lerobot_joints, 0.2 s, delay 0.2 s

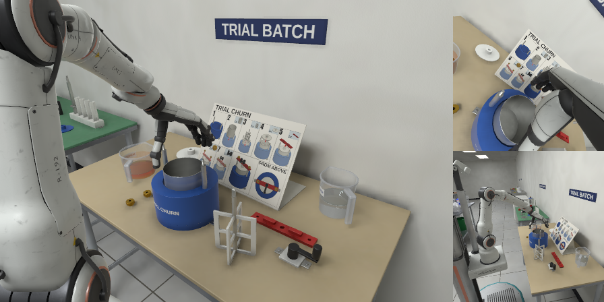R joints -28 6 112 -52 44 54, 604 204 215, 1 -3 -100, 98 -18 2, 136, tips 21 -28 168, 30 160 170, 6 161 171, -18 161 166, -39 156 140. Torso joints 458. Base. Camera -74 -357 641, 78 45 -44, 49 -87 -3
{"j1.pos": -27.7, "j2.pos": 6.3, "j3.pos": 112.2, "j4.pos": -51.7, "j5.pos": 43.7, "j6.pos": 53.6, "grip.pos": 100, "thumb_x.pos": 21.5, "thumb_y.pos": -27.8, "thumb_z.pos": 167.8, "index_x.pos": 30.1, "index_y.pos": 159.7, "index_z.pos": 170.4, "middle_x.pos": 5.7, "middle_y.pos": 160.6, "middle_z.pos": 171.3, "ring_x.pos": -17.8, "ring_y.pos": 161.0, "ring_z.pos": 165.9, "little_x.pos": -39.3, "little_y.pos": 155.7, "little_z.pos": 140.0, "t1.pos": 458.1, "forward.pos": 0.0, "left.pos": 0.0, "turn_left.pos": 0.0}

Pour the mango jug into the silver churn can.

{"j1.pos": -27.6, "j2.pos": 5.0, "j3.pos": 110.0, "j4.pos": -49.6, "j5.pos": 47.1, "j6.pos": 48.6, "grip.pos": 100, "thumb_x.pos": 21.3, "thumb_y.pos": -26.6, "thumb_z.pos": 168.2, "index_x.pos": 30.0, "index_y.pos": 160.0, "index_z.pos": 170.3, "middle_x.pos": 5.8, "middle_y.pos": 160.4, "middle_z.pos": 171.6, "ring_x.pos": -17.7, "ring_y.pos": 161.2, "ring_z.pos": 165.7, "little_x.pos": -39.4, "little_y.pos": 157.9, "little_z.pos": 138.0, "t1.pos": 458.0, "forward.pos": 0.0, "left.pos": 0.0, "turn_left.pos": 0.0}
